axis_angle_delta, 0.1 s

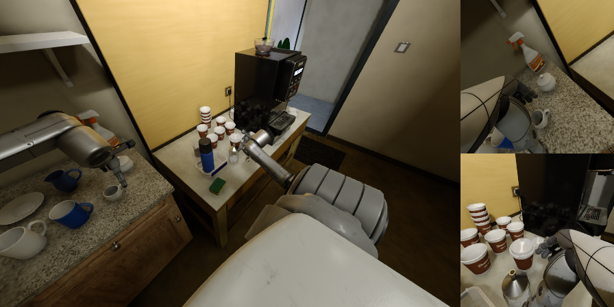R 542 -671 165, 55 17 -82, 31 -95 0, 90, tips 10 -2 134, 25 104 135, 7 104 135, -11 104 131. L 658 -62 339, 0 0 -100, -100 0 0, 104, tips 9 10 133, 25 -112 135, 6 -113 135, -11 -113 131. Camera 110 -65 793, 47 -54 -69, -75 -66 0

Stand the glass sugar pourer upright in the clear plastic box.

right position: 0.2 0.1 -0.3; rotation: -0.77 -0.41 -0.48 0.1; gripper: 9.0; thumb: 0.0 0.0 0.0; index: 0.0 -0.1 0.0; middle: 0.0 -0.1 0.0; ring: 0.0 0.0 0.0
left position: 0.0 0.0 0.0; rotation: -0.75 -0.65 -0.10 0.1
